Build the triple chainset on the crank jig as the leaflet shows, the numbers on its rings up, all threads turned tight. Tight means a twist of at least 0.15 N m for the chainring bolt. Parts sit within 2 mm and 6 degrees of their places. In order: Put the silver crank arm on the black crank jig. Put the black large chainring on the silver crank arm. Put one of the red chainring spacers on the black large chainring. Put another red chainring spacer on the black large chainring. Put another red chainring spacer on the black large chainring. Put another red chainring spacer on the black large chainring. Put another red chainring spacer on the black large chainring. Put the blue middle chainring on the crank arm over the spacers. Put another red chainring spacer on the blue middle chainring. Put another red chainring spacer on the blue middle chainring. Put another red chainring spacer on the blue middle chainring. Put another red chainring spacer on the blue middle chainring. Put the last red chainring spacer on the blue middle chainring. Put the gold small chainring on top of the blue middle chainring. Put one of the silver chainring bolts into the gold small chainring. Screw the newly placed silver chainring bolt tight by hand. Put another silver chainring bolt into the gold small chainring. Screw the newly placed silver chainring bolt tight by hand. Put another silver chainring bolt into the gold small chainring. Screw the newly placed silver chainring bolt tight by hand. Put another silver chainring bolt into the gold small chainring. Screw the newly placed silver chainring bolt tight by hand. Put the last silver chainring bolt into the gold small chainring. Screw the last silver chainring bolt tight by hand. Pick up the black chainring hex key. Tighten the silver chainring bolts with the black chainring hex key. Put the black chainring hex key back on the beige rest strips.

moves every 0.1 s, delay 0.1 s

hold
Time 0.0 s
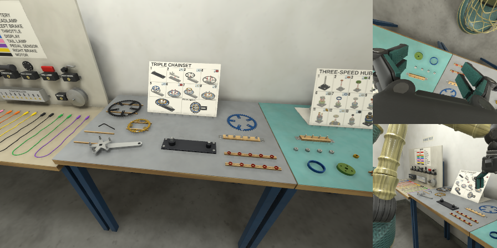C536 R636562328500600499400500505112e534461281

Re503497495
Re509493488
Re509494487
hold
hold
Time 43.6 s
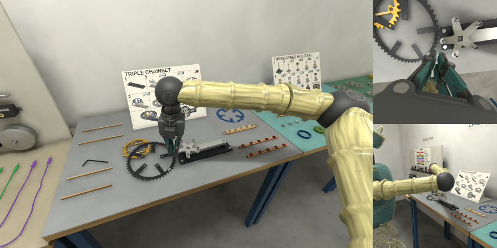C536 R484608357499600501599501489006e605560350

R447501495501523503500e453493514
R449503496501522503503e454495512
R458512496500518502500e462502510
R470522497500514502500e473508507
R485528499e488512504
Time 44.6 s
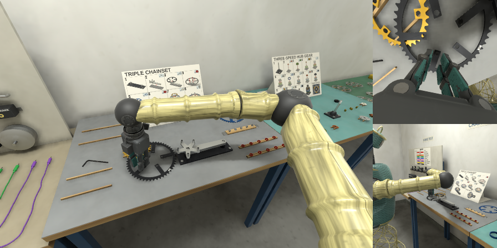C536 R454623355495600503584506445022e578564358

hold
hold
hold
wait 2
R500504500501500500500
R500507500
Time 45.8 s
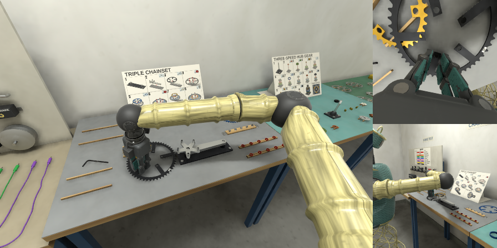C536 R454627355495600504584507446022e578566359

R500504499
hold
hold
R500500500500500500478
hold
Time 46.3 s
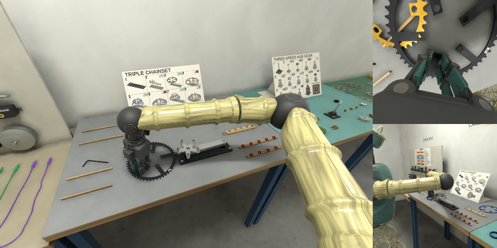C536 R454629355495600504584507446022e578567359

hold
hold
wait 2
R497495500499500499500
R495490500498500497500
R494485499497500496500
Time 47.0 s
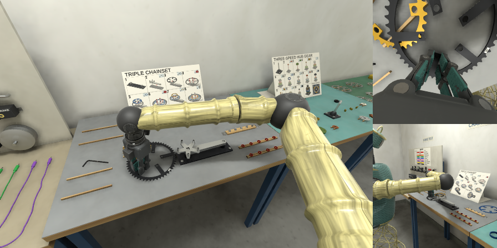C536 R454628355495600504584506446016e577566359

R494482499498500497500e489490500
R497475500499500498500e493488499
R500469500499501499500e498485498
R505466501500503500500e504483497
R511472503500506500500e511485496
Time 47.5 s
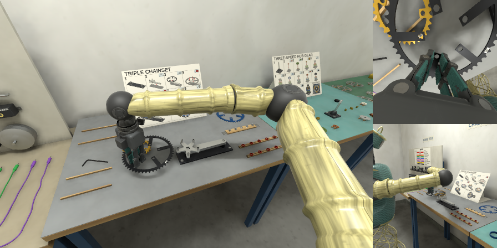C536 R452616354500600500584500445016e573559358

R520483507500511500500e520490495
R527494510500515500500e527495494
R531499511500517500500e531498493
R533500511500518500500e532499492
R533500512500518500500e532498491
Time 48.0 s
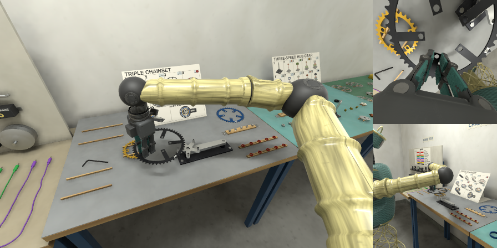C536 R463608359499600500569501428016e584555355

R533499512500517499500e530499491
R534499512500517499500e530499490
R532501512500516500500e529499489
R526504510500513500500e523501491
R519507507500509499500e517504494
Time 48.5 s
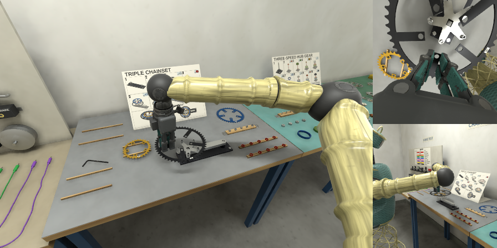C536 R482608365499600500542500409016e602555350

R509509504500505499500
R502508501
R499504499
R499501499
hold
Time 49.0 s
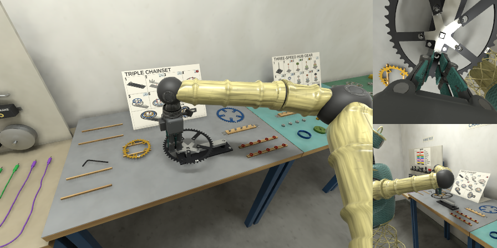C536 R487612367500600500534500406016e606556349

R500500500
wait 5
R500501500
R499502500
R499503500
R499503500501500499500
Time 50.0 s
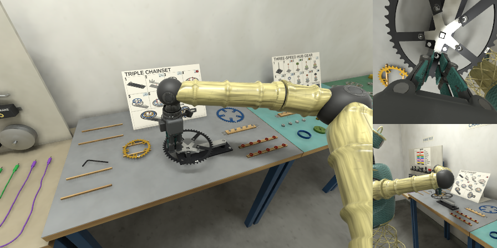C536 R486613367500600500534500406016e606556349

R500502500
R500502500
R500502500
R500503500
R499504500
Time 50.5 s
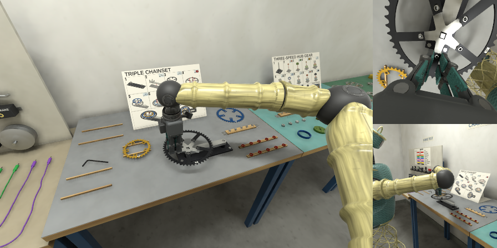C536 R486614367500600501534500406016e605557349

R499505500
R500505500e501507501
R500505500e501507501
R500504500
hold
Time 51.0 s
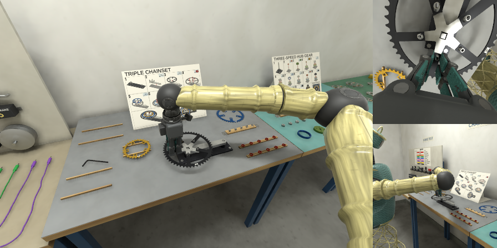C536 R486617367500600500534500406016e605559349

hold
hold
R500500500
hold
hold
hold
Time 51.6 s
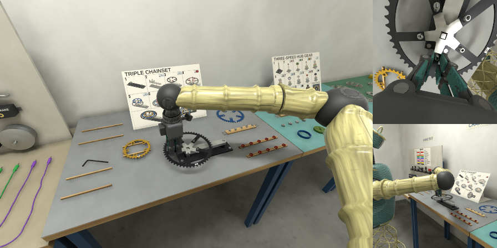C536 R486617367501600501534500406016e606559349

R500500500
hold
hold
hold
R500500500500500500510
R500500500500500500505
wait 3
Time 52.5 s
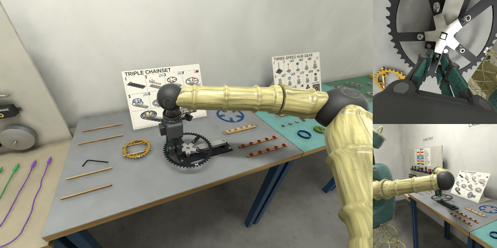C536 R487617367500600501534500406021e606559349

hold
R499492500
R500482500500501500500
R507472502500505500500e506487495
R517469505500511500500e514487491
R531480510500519501500e526490485
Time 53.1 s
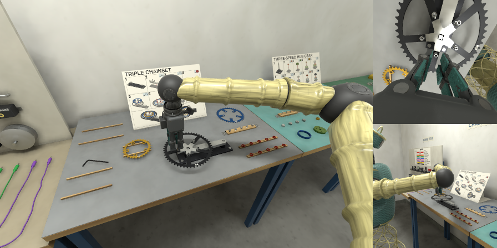C536 R488610368500600501531501405021e607555348

R542492514500526501500e535496481
R548499516500530500500e538500479
R549500516500530500500e536500478
R549500516500530500500e535501477
R550499516500530500500e534501476
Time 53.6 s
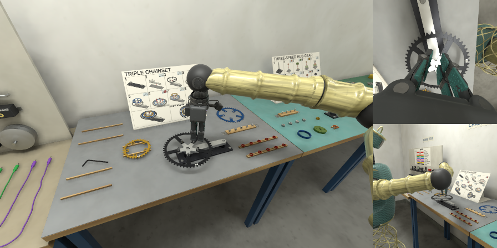C536 R510605375500600501484500401021e624552338

R551499516500530500500e533501475
R551500515500530500503e532501474
R550500515500530500500e529502475
R550500515500530499500e526502476
R552500514500530499500e524502476
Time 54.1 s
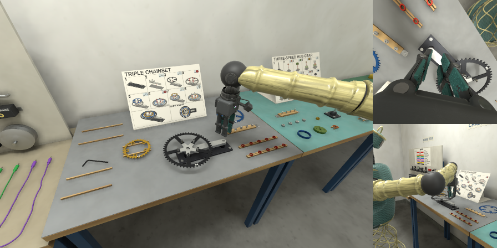C536 R540605385499600500429500430024e642554324

R550502513500529500500e523503476
R540513511500523500500e518508482
R528527507500516499500e514514488
R513534504500508499500e507516496
R504533501
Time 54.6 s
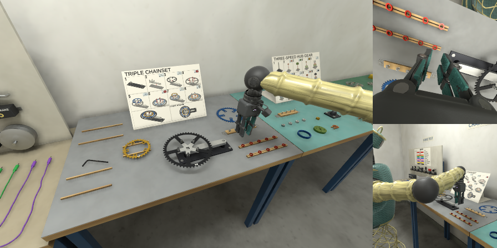C536 R562613391499600500406499466024e654558313

R499527500
R499519500
R499510500
hold
hold
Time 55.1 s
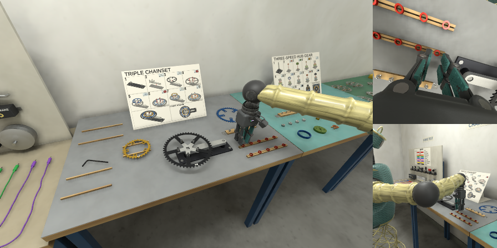C536 R562624391500600500406500466024e654562313

hold
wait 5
R499503500500500500497
R499507501
R499508501
R499507501
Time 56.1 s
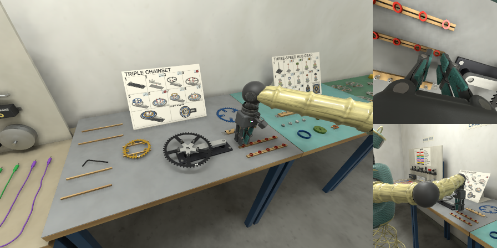C536 R562625391500600500406500466021e654562314

R499505500e501505500
R500503500e501505500
R500502500
hold
R500502500500500500489
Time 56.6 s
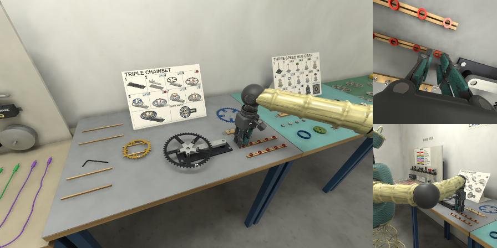C536 R562627392500600500406500466021e654564314

hold
hold
hold
hold
hold
R499491500
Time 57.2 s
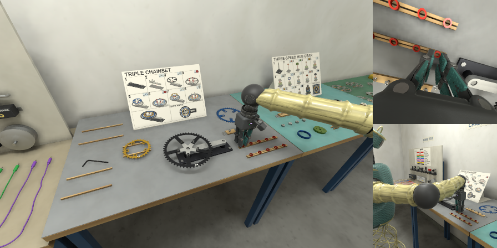C536 R562627392500600500406500466014e654564314

R497480499
R490466496e496487502
R480460491500501500500e492483505
R464467486500502499500e485483513
R449479480500503499500e479486520
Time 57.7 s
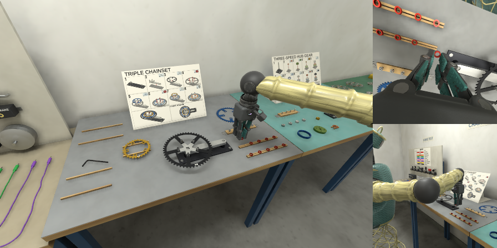C536 R556613389499600500406500467014e652558315

R441491477500503500500e473488525
R437497475500503501500e469489527
R437500474500503501500e464490529
R437500475500503500500e462490529
R439500476500503501500e460491528
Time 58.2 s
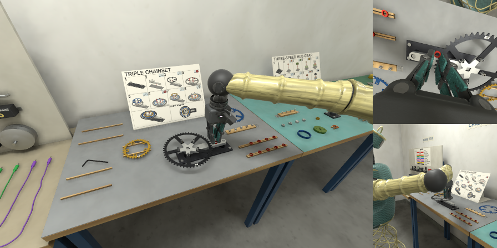C536 R524609376500600501404501473014e637551328

R443500478499502501500e462492525
R456501482499502501500e467495520
R468503487e475497514
R483506493e486501508
R495507498e497504503
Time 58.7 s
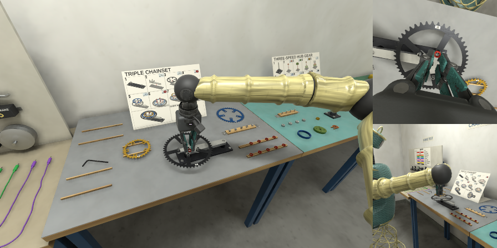C536 R500610366500600500403500476014e618547340

R500505500e500504501
hold
hold
hold
R500500500
hold
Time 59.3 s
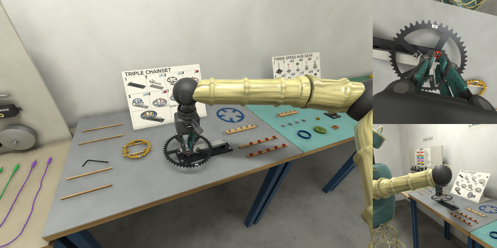C536 R499612366500600500403500476014e617548341

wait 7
R500501500
R501502501
R501503501
R500502501
R500502500
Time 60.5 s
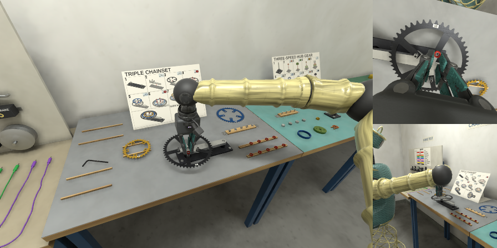C536 R499613366500600500403500476014e617549341

R500502500
R500503500
R500504500
R500505500
R500506500
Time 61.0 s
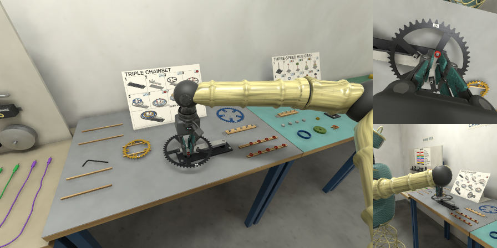C536 R499614366500600500403500476014e617549341

R499505500500500500510
R499502500500500500507
hold
hold
hold
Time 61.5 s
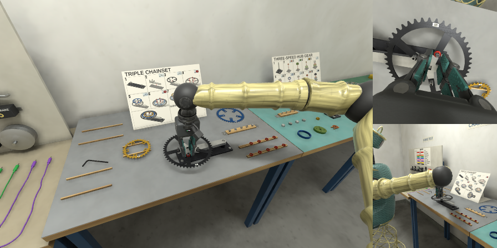C536 R499616366500600500403500476021e617550342

hold
R500490499e500498499
R502480500e502494497
R514474502e512490490
R528474504500499500500e523490483
R545483507500498500500e536499476
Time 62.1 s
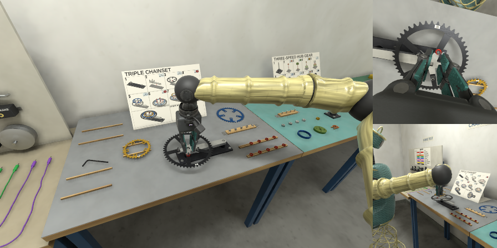C536 R502609367500600500403500476021e620547340

R557494509500498500500e545507470
R563500510500497500500e547510466
R564500510500497499500e545511465
R564500510500497499500e541511464
R563500510500497499503e539512463
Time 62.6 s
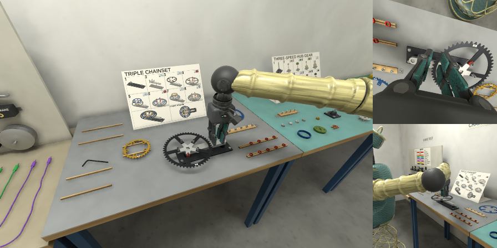C536 R531605372499600500404499472021e642550323

R563501510500497499500e534512464
R560503510500498499500e530511466
R545516508500498499500e522513475
R529529505e515516484
R513536503e507516494
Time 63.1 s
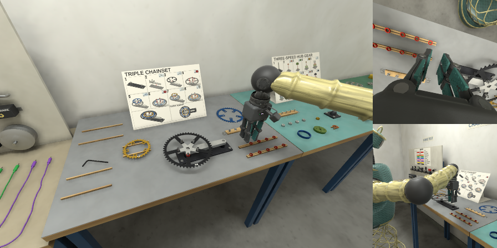C536 R563608377499600501406500467024e660557305

R503534501e503513499
R499527500
R499519500500500500500
R499509499
hold
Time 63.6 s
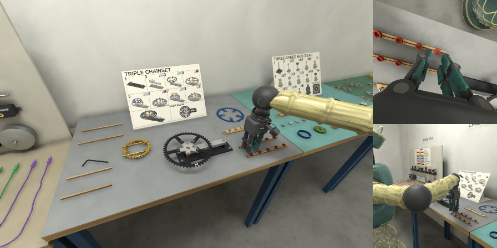C536 R567623378500600500406500466024e662563303

R499499500
hold
hold
R500500500
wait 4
R500503500500500500497
R500507500
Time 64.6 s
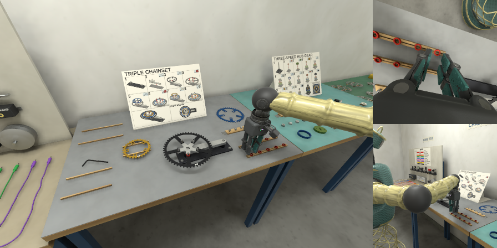C536 R567624378500600500406500466024e662564303

R500507500
R499505500
R499502499
hold
R500501500500500500489
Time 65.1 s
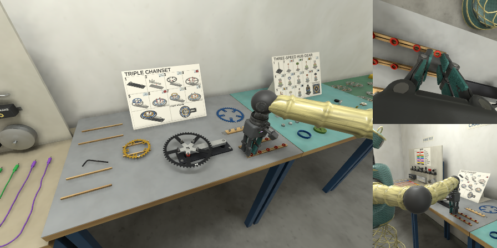C536 R567627378500600500406500466021e662564303

hold
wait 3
R500500500500500500495
hold
hold
R499492500
